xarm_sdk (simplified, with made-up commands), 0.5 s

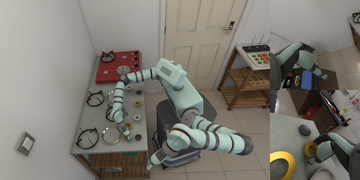R 494 74 17, 0 0 -100, -25 97 0, 52, tips 13 5 105, 20 71 105, 6 69 105. L 400 428 384, 0 0 -100, -97 -25 0, 81, tips 13 10 103, 18 -89 104, 3 -90 105. Base. Camera 489 643 1118, -12 -67 -73, -96 27 -9
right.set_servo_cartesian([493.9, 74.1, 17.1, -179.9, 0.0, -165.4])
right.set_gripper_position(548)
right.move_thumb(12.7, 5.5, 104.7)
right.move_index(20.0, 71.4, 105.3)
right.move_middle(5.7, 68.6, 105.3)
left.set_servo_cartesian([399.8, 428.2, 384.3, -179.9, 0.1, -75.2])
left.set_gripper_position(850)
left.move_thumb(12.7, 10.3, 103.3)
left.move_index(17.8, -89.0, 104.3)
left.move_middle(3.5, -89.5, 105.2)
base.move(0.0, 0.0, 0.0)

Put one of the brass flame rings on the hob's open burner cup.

right.set_servo_cartesian([493.4, 73.8, 27.5, -179.9, 0.0, -165.5])
right.set_gripper_position(358)
right.move_thumb(13.8, 33.4, 100.5)
right.move_index(18.7, 56.1, 104.3)
right.move_middle(4.9, 54.4, 102.1)
left.set_servo_cartesian([399.9, 428.0, 384.4, -179.9, 0.1, -75.2])
base.move(0.0, -0.1, 0.0)
